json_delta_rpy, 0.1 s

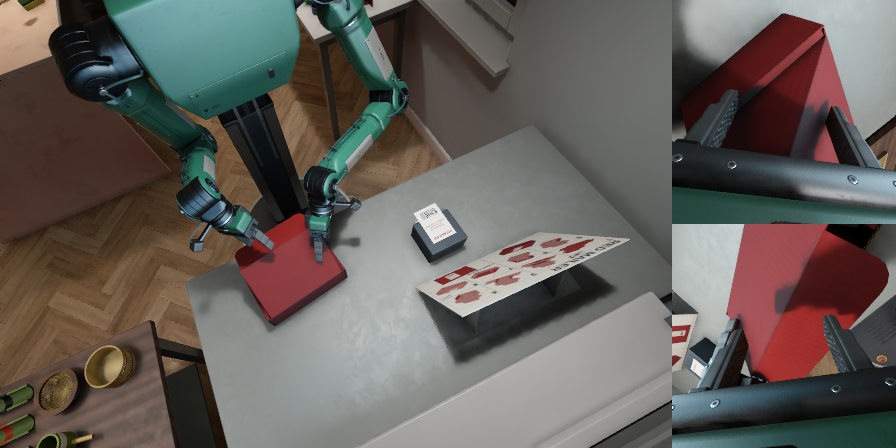R 372 -143 220, 32 27 -91, -69 -59 -42, 72. L 422 6 114, 40 -31 -86, 69 -52 50, 84. Base. Camera 829 -61 1049, -43 13 -89, 47 88 -10

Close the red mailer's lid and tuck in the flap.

{"right": {"position": {"x": 2.0, "y": 0.5, "z": -12.4}, "rotation": {"roll": 0.0, "pitch": -0.2, "yaw": 0.0}}, "left": {"grip": 0.77}}
